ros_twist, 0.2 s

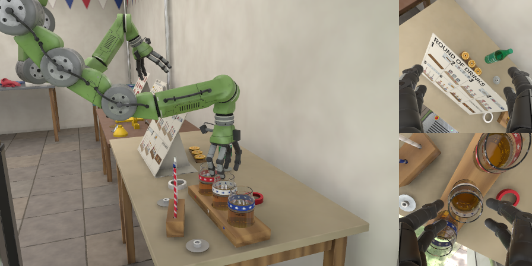R 624 -270 154, 1 0 -100, 81 58 0, 64, tips 18 -40 146, 18 40 146, -18 40 146, -18 -40 146. L 551 382 415, 51 13 -85, 63 -73 26, 126, tips 18 74 147, 18 -74 147, -18 -74 147, -18 74 147. Base. Camera 217 -1219 543, 31 92 -25, 94 -33 -1

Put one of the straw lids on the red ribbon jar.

right_twist: {linear: {x: 0.000, y: 0.000, z: 0.000}, angular: {x: 0.00, y: 0.00, z: 0.00}}
right_gripper: {position: 0.065}
right_thumb: {thumb_x: 0.000, thumb_y: 0.000, thumb_z: 0.000}
right_index: {index_x: 0.000, index_y: 0.000, index_z: 0.000}
right_middle: {middle_x: 0.000, middle_y: 0.000, middle_z: 0.000}
right_ring: {ring_x: 0.000, ring_y: 0.000, ring_z: 0.000}
left_twist: {linear: {x: 0.000, y: 0.000, z: 0.000}, angular: {x: 0.00, y: 0.00, z: 0.00}}
left_gripper: {position: 0.126}
left_thumb: {thumb_x: 0.000, thumb_y: 0.000, thumb_z: 0.000}
left_index: {index_x: 0.000, index_y: 0.000, index_z: 0.000}
left_middle: {middle_x: 0.000, middle_y: 0.000, middle_z: 0.000}
left_ring: {ring_x: 0.000, ring_y: 0.000, ring_z: 0.000}
cmd_vel: {linear: {x: 0.000, y: 0.000}, angular: {z: 0.00}}
